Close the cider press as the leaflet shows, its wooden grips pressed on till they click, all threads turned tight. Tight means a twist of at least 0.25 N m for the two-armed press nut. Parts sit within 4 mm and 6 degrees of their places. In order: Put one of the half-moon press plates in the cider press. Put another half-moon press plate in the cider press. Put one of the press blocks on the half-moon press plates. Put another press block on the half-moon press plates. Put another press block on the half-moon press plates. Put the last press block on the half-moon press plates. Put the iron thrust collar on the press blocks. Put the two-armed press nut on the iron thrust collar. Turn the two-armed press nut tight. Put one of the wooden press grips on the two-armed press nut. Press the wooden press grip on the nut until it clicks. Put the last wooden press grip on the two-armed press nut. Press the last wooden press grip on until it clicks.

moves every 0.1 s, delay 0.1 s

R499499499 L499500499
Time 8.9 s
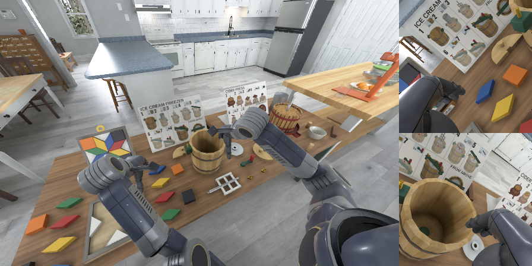C542 R524604348500600500484500599096t515488623i521606624m504606625r487607622l472604602e592592298 L442616318500600500516500401096t515512623i521394624m504394625r487393622l472396602e490613256 E491542

L499499499
L499498501501500500500
L499496503502501499500
L498493506504501499500e496500507
L498489509505502499500e494501509
L497486512506502499500e493499512
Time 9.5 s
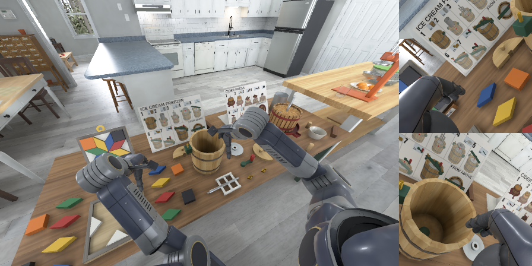C542 R524604348500600500484500599096t515488623i521606624m504606625r487607622l472604602e592592298 L441614320501600503516503401096t515512623i521394624m504394625r487393622l472396602e489612257 E491542

L497483514508503499500e493498514
L496481516510503499500e491499515
L494477517511504499500e488499518
L492474518511504499500e485498520
L491471518512505500500e482498520
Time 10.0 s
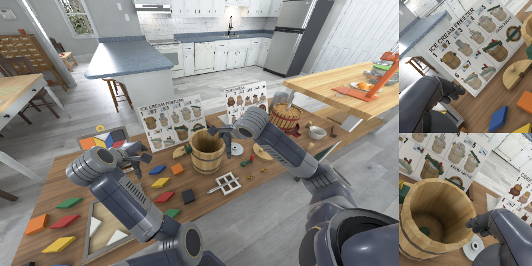C542 R524603348500600500484500599096t515488623i521606624m504606625r487607622l472604602e592592298 L440605329503598518510518402096t515512623i521394624m504394625r487393622l472396602e484611265 E491542

L491468518514505501500e480498520
L489465517514506502500e477498521
L488463515514506503500e473498522
L487461513515507505500e471498520
L487461511515507506500e468498519
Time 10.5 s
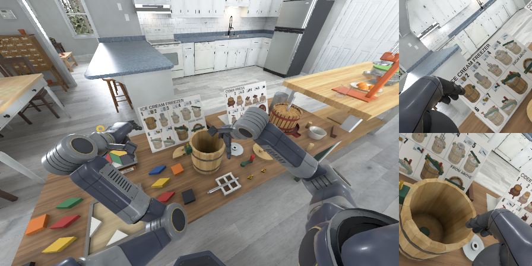C542 R524604348500600500484500599096t515488623i521606624m504606625r487607622l472604602e592592298 L434585341502590543497543410096t515512623i521394624m504394625r487393622l472396602e469610279 E491542

L486461508514507507500e464497518
L486463505513508508500e461497515
L487465503512509510500e459497512
L488468500511509511500e457497509
L489471497509509511500e454497506
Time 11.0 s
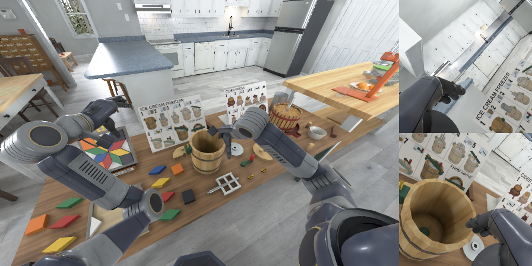C542 R524604348500600500484500599096t515488623i521606624m504606625r487607622l472604602e593592298 L428566346497579562478560423096t515512623i521394624m504394625r487393622l472396602e453608286 E491542

L490475496507509512500e453496502
L493479495506510513500e452495498
L498484495504511513500e452494494
L504489496501513513500e451492491
L509496498497514513500e453490489
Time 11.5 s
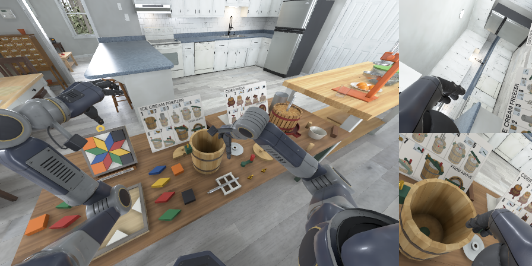C542 R525604348500600500484500599096t515488623i521606624m504606625r487607622l472604602e593592298 L424553345492570571450559437096t515512623i521394624m504394625r487393622l472396602e427605287 E491542

L513504499494513512500e457489487
L514511500492512509500e461489484
L513517499490511507500e464489483
L510523498488510506500e467489482
L506527497486508505500e469488481
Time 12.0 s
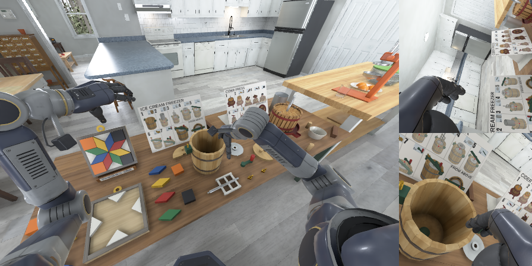C542 R525604348500600500484500599096t515488623i521606624m504606625r487607622l472604602e593592298 L430557344493576564426539445096t515512623i521394624m504394625r487393622l472396602e404599280 E491542

L502529496485506503500e471488480
L499531494485505501500e474488479
L495532492485503501500e477489479
L492532490485502500500e479489479
L491530489485500499500e481489480
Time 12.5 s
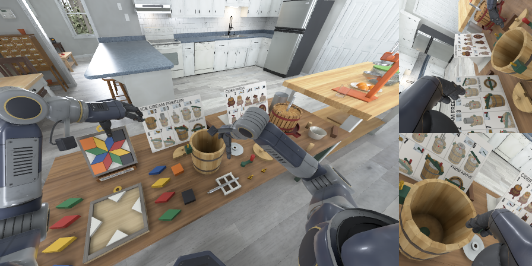C542 R525604348500600500484500599096t515488623i521606624m504606625r487607622l472604602e593592298 L430574341494591541418519446096t515512623i521394624m504394625r487393622l472396602e388592268 E491542

L490528488485499498500e484489481
L489526488486498498500e486489482
L489524488488498498500e488491483
L489521488489498498500e490492485
L490518489490497498500e492493487
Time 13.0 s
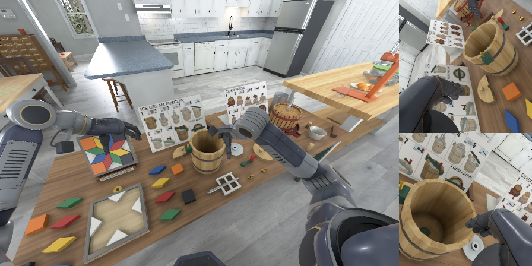C542 R525604348500600500484500599096t515488623i521606624m504606625r487607622l472604602e593592298 L424591334497599514420506440096t515512623i521394624m504394625r487393622l472396602e379586256 E491542

L492514491492497498500e494494490
L494511492494498498500e495495491
L495508493496499499500e496496493
L496505495497499499500e498497496
L499502497
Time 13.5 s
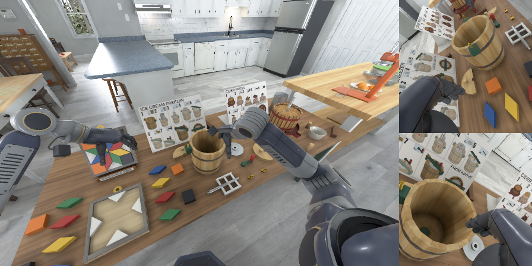C542 R525604348500600500484500599096t515488623i521606624m504606625r487607622l472604602e593592298 L421597329500600502422501437096t515512623i521394624m504394625r487393622l472396602e376584251 E491542

hold
hold
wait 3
L501499498
hold
hold
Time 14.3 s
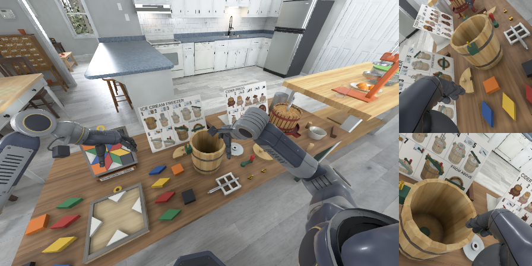C542 R525604348500600500484500599096t515488623i521606624m504606625r487607622l472604602e593592298 L420598329500600500423500437096t515512623i521394624m504394625r487393622l472396602e376584251 E491542

hold
B501498501
B503492503
B507484507
B512475512
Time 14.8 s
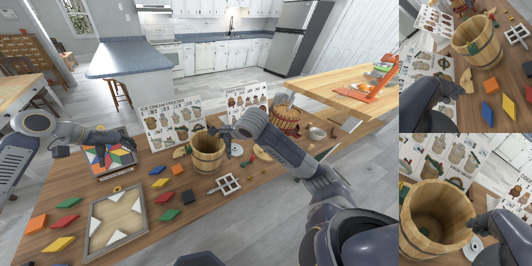C541 R525604348500600500484500599096t515488623i521606624m504606625r487607622l472604602e593592298 L421598329501600500423501437096t515512623i521394624m504394625r487393622l472396602e377584251 E491542

B516466516
B520458519
B523451522
B525446525
B527443527
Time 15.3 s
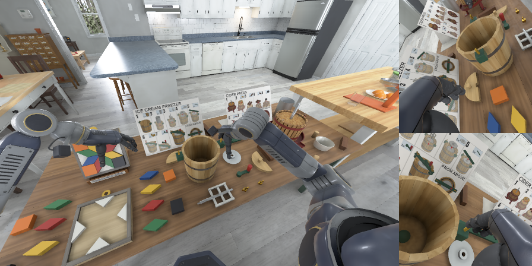C541 R525604348500600500484500599096t515488623i521606624m504606625r487607622l472604602e591592295 L421598329500600500423500437096t515512623i521394624m504394625r487393622l472396602e374584251 E491542

B529441528
B530439529
B529439529
R501500499 B528440528
B527443526
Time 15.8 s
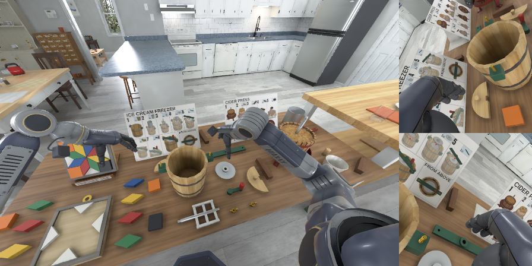C542 R524604348500600500484500599096t515488623i521606624m504606625r487607622l472604602e590592295 L420598329500600500423500437096t515512623i521394624m504394625r487393622l472396602e373584250 E491542

B525447524
B522453522
B519460519
B516467515
B511475511
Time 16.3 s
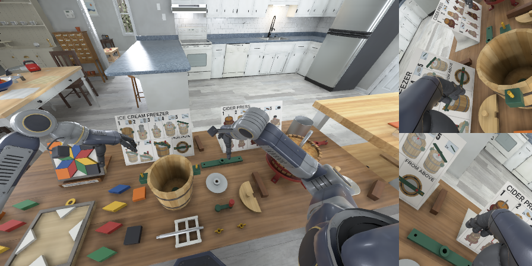C542 R524604347500600499484500599096t515488623i521606624m504606625r487607622l472604602e591592296 L420598328500600500423500437096t515512623i521394624m504394625r487393622l472396602e374584250 E491542

B507484508
B503493504
hold
hold
hold
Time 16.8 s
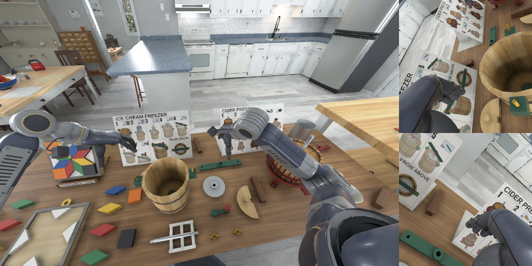C542 R524604347500600500484500599096t515488623i521606624m504606625r487607622l472604602e593592298 L420598328500600500423500437096t515512623i521394624m504394625r487393622l472396602e376584250 E491542

hold
hold
hold
hold
hold
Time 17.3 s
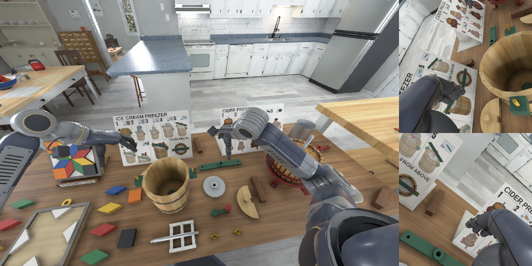C542 R525604348500600500484500599096t515488623i521606624m504606625r487607622l472604602e593592298 L420598329500600500423500437096t515512623i521394624m504394625r487393622l472396602e376584251 E491542

E493504
E471516
E442532
E420544
E419545
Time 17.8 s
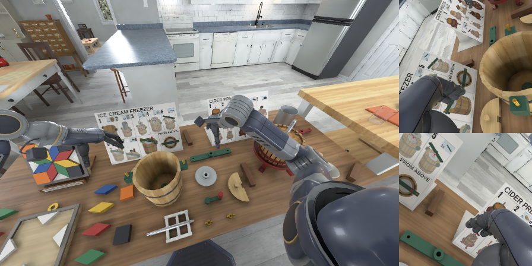C546 R507602352500600500469500595096t515488623i521606624m504606625r487607622l472604602e582590312 L406597317500600500433500426096t515512623i521394624m504394625r487393622l472396602e374582234 E482546

E440533
hold
hold
hold
hold
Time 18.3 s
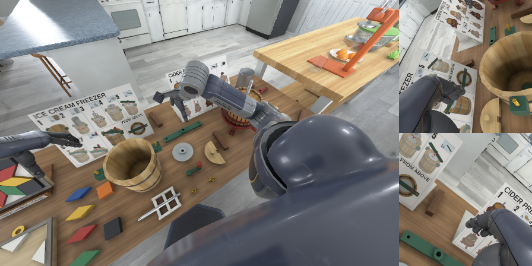C554 R475599352500600500446500584096t515488623i521606624m504606625r487607622l472604602e558588333 L387594294500600500454500411096t515512623i521394624m504394625r487393622l472396602e377579205 E468554

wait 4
Li501500500r500513502l500503502
Li502500500m501500500r500540494l502524507
Li502500500m502500500r502560468l506556494
Lr503549450l507559464
Lr503522455l504535454
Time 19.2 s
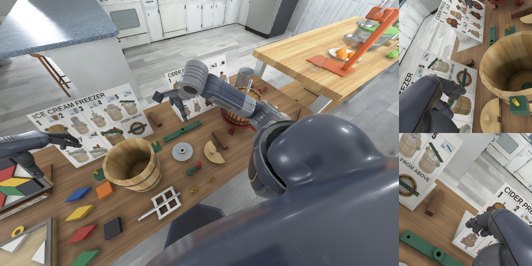C554 R475599352500600500446500584096t515488623i521606624m504606625r487607622l472604602e558587333 L387594294500600500454500411096t515512623i523395624m505394625r487438612l474427609e377579204 E468554

Ll501507469
Ll500499487
Lt500499501i500503501m500502500r500499497
R510499500500499500500 L501507504500502500500t500490501i500513501m500510500
R522499501500498500500 L501517510500504500500t500488501i500514501m500512500
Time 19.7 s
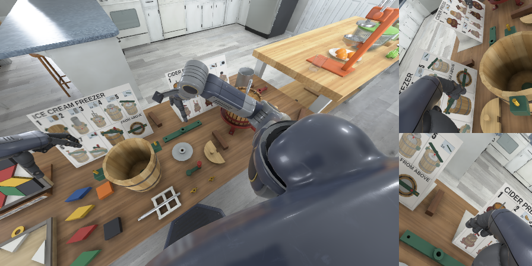C554 R475599352500600500446500584096t515488623i521606624m504606625r487607622l472604602e558587333 L387594294500600500454500411096t515512623i523395625m506394625r490460567l478461561e377579204 E468554

R534500503500496500500 L502526515500507500500t500486501i501511500m500512500
R542500504500495500500 L503532519500510500500t500487500i501510500m500512500
R548499504500493500500e538510470 L503537522500512501500t500487500i500511500m500512500
R551499504500491500500e538509465 L502541524500514501500t500488500i500511500m500512500
R553499504500491500500e534509463 L502542525501515500500t500489500i500511500m500512500
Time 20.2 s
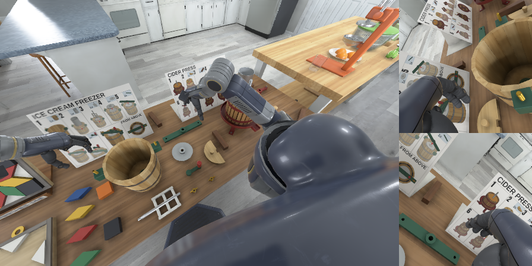C554 R494599354500600500439500579096t515488623i521606624m504606625r487607622l472604602e573592322 L387609302500600500441500419061t515491624i524416626m506414625r490459566l479461560e379585212 E468554

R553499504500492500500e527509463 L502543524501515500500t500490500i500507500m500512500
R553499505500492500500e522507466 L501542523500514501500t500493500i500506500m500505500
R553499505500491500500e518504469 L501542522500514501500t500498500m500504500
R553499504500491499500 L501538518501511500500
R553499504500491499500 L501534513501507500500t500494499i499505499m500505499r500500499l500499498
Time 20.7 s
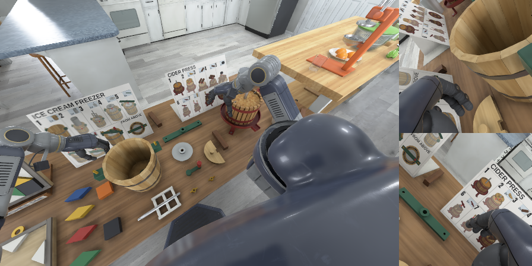C554 R522599357499600500427499568096t515488623i521606624m504606625r487607622l472604602e588597302 L388632316500600499421500439034t515478624i524429626m506428625r490459566l479461560e382589229 E468554

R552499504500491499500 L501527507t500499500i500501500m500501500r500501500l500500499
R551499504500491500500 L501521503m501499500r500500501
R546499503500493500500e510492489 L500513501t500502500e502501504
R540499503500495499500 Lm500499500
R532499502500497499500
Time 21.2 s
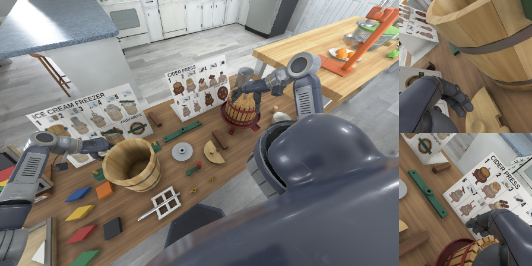C554 R550599360499600500417499556096t515488623i521606624m504606625r487607622l472604602e594596292 L388647320500600500417500444032t515477624i524430626m507430625r490460566l478461559e386592236 E468554

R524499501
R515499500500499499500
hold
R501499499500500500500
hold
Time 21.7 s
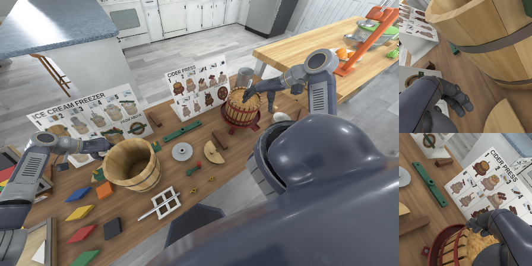C554 R561599361500600500415500553096t515488623i521606624m504606625r487607622l472604602e596594290 L388647320500600500417500444032t515477624i524430626m506430625r490459566l478461559e386591235 E468554

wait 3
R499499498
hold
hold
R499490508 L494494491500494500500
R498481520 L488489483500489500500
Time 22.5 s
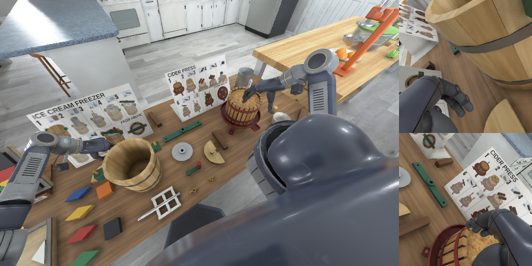C554 R561599361500600500415500553096t515488623i521606624m504606625r487607622l472604602e596594290 L388647320500600500417500444032t515477624i524430626m506430625r490459566l478461559e386591235 E468554

R497475529 L485490478500488500500
R496473536 L485496478500490500500
R496476541e496467536 L489504483500494500500
R496481543e493469533 L494511490
R496488538 L498509496
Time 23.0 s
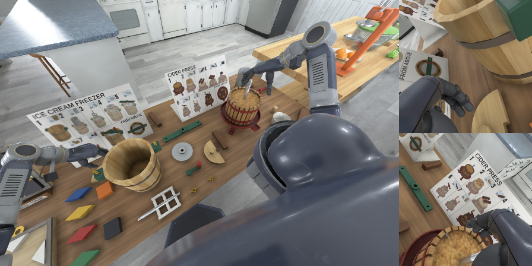C554 R559587378500600499415500553096t515488623i521606624m504606625r487607622l472604602e595580307 L381644311500600500429500430032t515477624i524430626m506430625r490459566l478461559e384595223 E468554

R497494530
R499498517
hold
hold
hold
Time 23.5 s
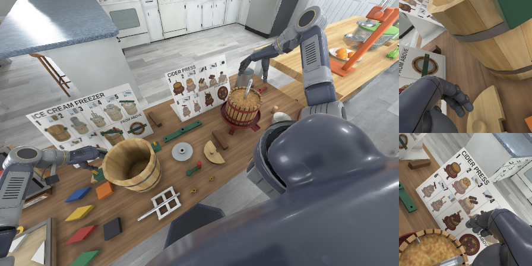C554 R558583391500600500415500553096t515488623i521606624m504606625r487607622l472604602e591572316 L381646310500600500429500430032t515477624i524430626m506430625r490459566l478461559e385595222 E468554

hold
R500499499
L499500499
hold
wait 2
L500508499
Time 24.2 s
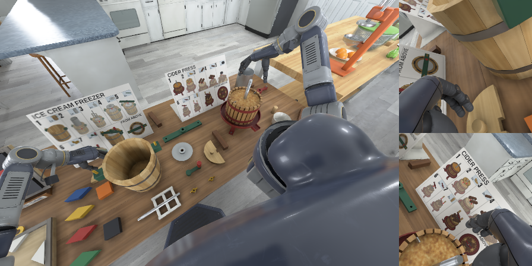C554 R558583391500600500415500553096t515488623i521606624m504606625r487607622l472604602e591572316 L380646310500600500429500430032t515477624i524430626m506430625r490459566l478461559e385595222 E468554

L500515499501499500500t500496500i500505500m500504500
L500516499i500506500m500505500e503504500
L500513498t500496500i500506499m500505500
L500507498t500496500i500506499m500505500
Li500505500m500505500
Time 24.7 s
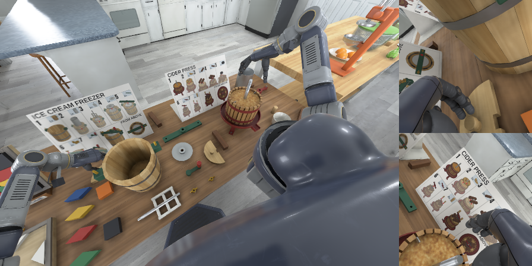C554 R558583391500600500415500553096t515488623i521606624m504606625r487607622l472604602e591572316 L380653310500600500429500429023t515473624i524436625m506434625r490459566l478461559e386597222 E468554

Lt500497500m500505500
Lt500496500i500498500m500505500
Lt500501500m500505500
Lt500497499i499504499m500502499r500500499
Lt500492498i499507499m500503498r500500497l501499498
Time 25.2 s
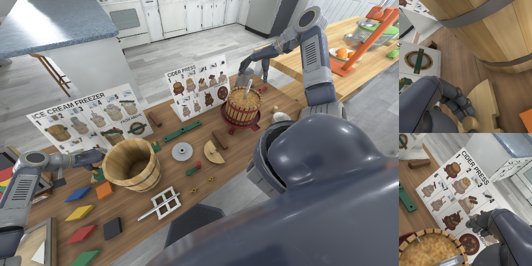C554 R558583391500600500415500553096t515488623i521606624m504606625r487607622l472604602e591572316 L380653310500600501429500429016t515471624i524438625m506440626r490459566l478461559e386598222 E468554

Lt500493498i499505499m500501498
Lt500493498m500502498r500500497l501499497
Lt500492498i499504499m500503499r500500497
L500498499t501491498i499505499m500504499l500500498
L500489499r500500497l500500498
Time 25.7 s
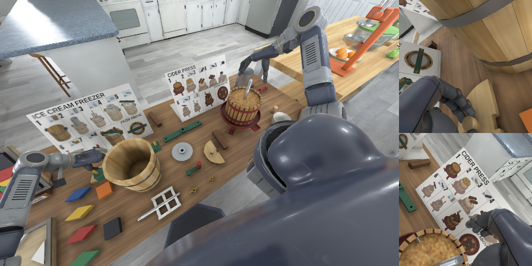C554 R558583391500600500415500553096t515488623i521606624m504606625r487607622l472604602e591572316 L380653310500600500429500429014t515470624i523440625m506441625r490459562l479460555e386598222 E468554

L500478500t501490497i499506498m500505498l500500498
L500468500r500500497l500499498
L499460501t501489497i499507498l500499498
L498452502t501487497m499505498r499499498l500499498e488478503
L498447503t501486496i499508497m499506497e486474505
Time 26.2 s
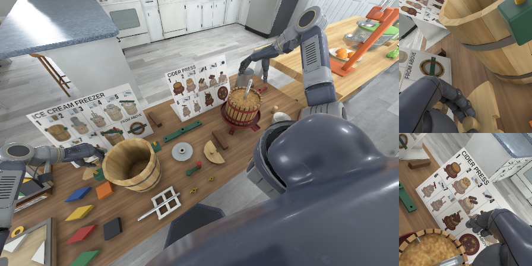C554 R558583391500600500415500553096t515488623i521606624m504606625r487607622l472604602e591572316 L380638311500600501429500429014t515470624i523441626m506441625r491459558l479459552e384594221 E468554

L497445503r500499498l500499499e488474507
L497445504r500499499e490474510
L497446504i499507498e491472511
L497448503e492472512
L498454503m500505498r500499499e494474511
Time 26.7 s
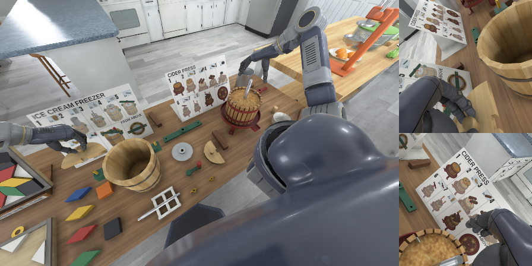C554 R558583391500600500415500553096t515488623i521606624m504606625r487607622l472604602e591572316 L379609313500600501429500429013t515469624i524441625m506441625r490458557l478458551e377580225 E468554

L499463502
L499478500
hold
hold
hold
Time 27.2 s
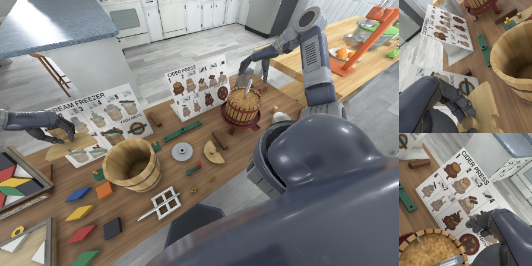C554 R558583391500600500415500553096t515488623i521606624m504606625r487607622l472604602e591572316 L378596314500600501429500429013t515469624i524441626m506441625r490457556l478458551e375571228 E468554

hold
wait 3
B500498500
L500499498i498508497 B500490500
B500480500
B500469500
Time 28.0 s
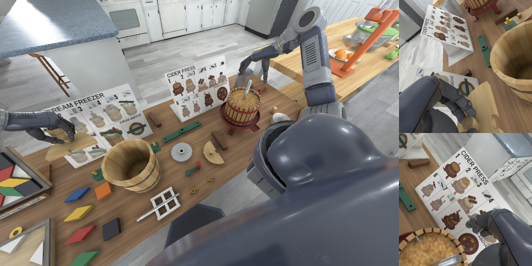C554 R559583392500600500415500553096t515488623i521606624m504606625r487607622l472604602e592573316 L378596314500600501429501429012t515469624i524441625m506441625r490457556l478458551e376571228 E468554

B500459500
B500451500
B499446500
B499441500
B500438500
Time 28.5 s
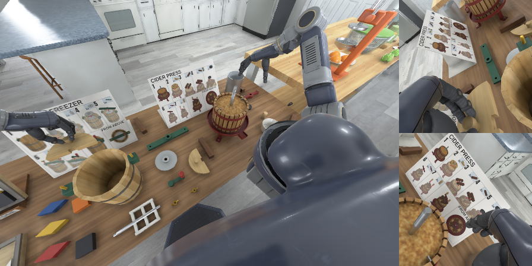C554 R558583391500600500415500553096t515488623i521606624m504606625r487607622l472604602e589572314 L378596314500600501429500429012t515469624i524441625m506441625r490457556l478458551e373571226 E468554

B500437500
B500438499
B500441499
B499446500
B499452500
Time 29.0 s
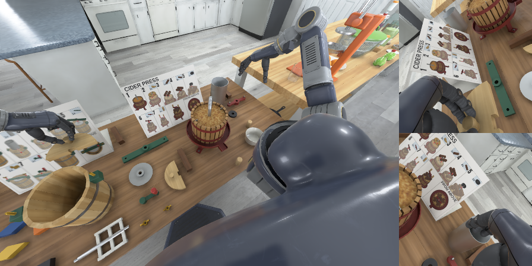C554 R558584391500600500415500553096t515488623i521606624m504606625r487607622l472604602e588572314 L378596314500600500429500429012t515469624i524441625m506441625r490457556l478458551e372571226 E468554

B500460500
B500469500
B500479500
B500490500
hold
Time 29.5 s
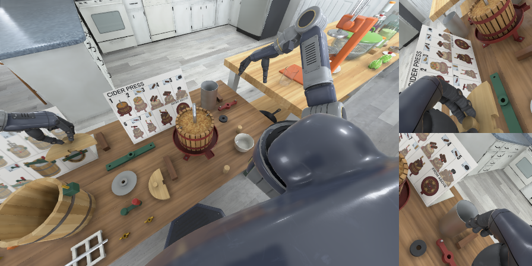C554 R558584391500600500415500553096t515488623i521606624m504606625r487607622l472604602e590572315 L377596313500600500429500429012t515469624i524441625m506441625r490457556l478458551e374571227 E468554

L498500497
hold
hold
hold
hold
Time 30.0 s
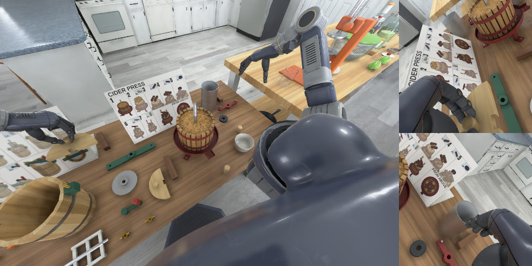C554 R558583391500600500415500553096t515488623i521606624m504606625r487607622l472604602e592572316 L378596314500600501429500429012t515469624i524441625m506441625r490457556l478458551e376571228 E468554

hold
hold
hold
L509499503
L520499509
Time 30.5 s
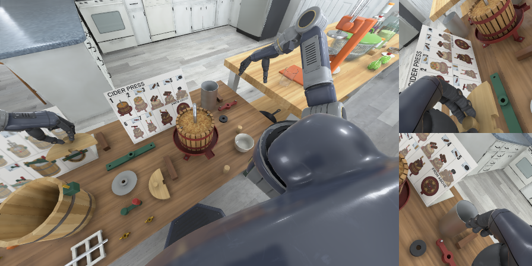C554 R558583391500600500415500553096t515488623i521606624m504606625r487607622l472604602e592572316 L378596314500600500430500429012t515469624i524441625m506441625r490457556l478458551e376571228 E468554

L530498513
L536498516i498509497m501505499
L543498520500499500500e505499517
L547498523e506497520
L550498523e508497524
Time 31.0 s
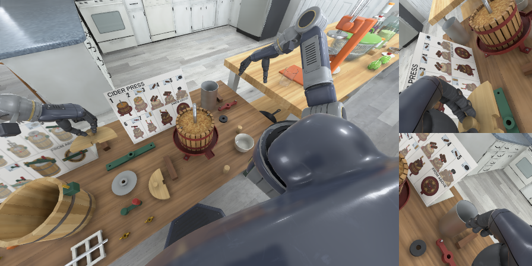C554 R558583391500600500415500553096t515488623i521606624m504606625r487607622l472604602e591573316 L397596324500600500430500429013t515469624i524441625m507441626r490457556l478458551e377572234 E468554

L550498523501499500500e510498526
L550497523e512496528
L549497523e514495529
L549498523500499500500e517494531
L550498523e520494532
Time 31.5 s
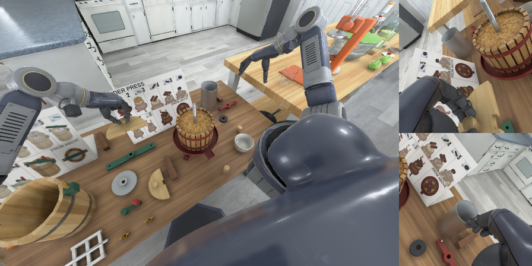C554 R558583391500600500415500553096t515488623i521606624m504606625r487607622l472604602e591572316 L424595337500600500431500428013t515469624i524441625m507441626r490457556l478458551e383570249 E468554

L550497523501499499500e522493532
L549497523e524492531
L549498523501499500500e528491532
L549498523e532491532
L550497523501499500500e535491530
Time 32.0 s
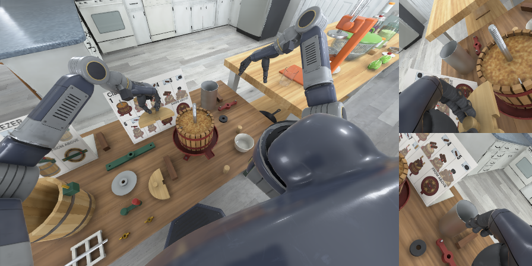C554 R558583391500600500415500553096t515488623i521606624m504606625r487607622l472604602e591572316 L452594351500600500432500427013t515469624i524441625m507441626r490457556l478458551e395565266 E468554

L549498522e538490529
L549500520501499500500
L547503516
L540507507t502488497m499506497
L531511498
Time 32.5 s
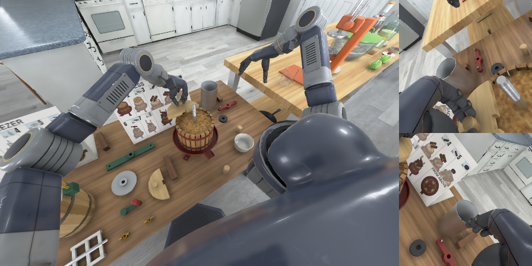C554 R558583391500600500415500553096t515488623i521606624m504606625r487607622l472604602e591572315 L478595362500600500433500426013t515469624i524441625m507441626r490457556l478458551e415561280 E468554

L520512493
L511510490
L504505493500499499500
hold
L499499498500500500500
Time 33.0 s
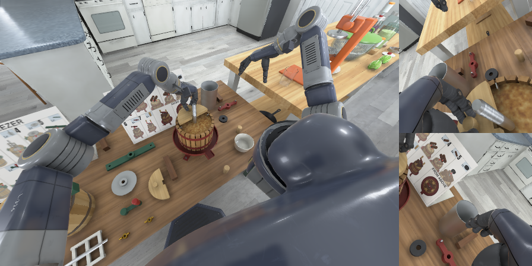C554 R558583391500600500415500553096t515488623i521606624m504606625r487607622l472604602e591572316 L486600360500600501434501425013t516470624i524442625m506442625r490457556l478458551e420564282 E468554

hold
Lt501486496m500504498
hold
hold
L500498498
hold
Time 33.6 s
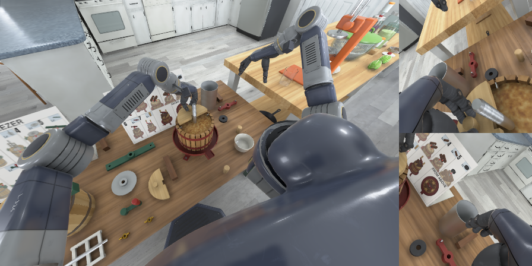C554 R558583391500600500415500553096t515488623i521606624m504606625r487607622l472604602e591572316 L486600360500600501433500425013t516469624i524442625m506441625r490457556l478458551e419564282 E468554

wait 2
L499500498499503498500
L500501497499505495500e499504499
L500503497499504496500
L499503498
hold
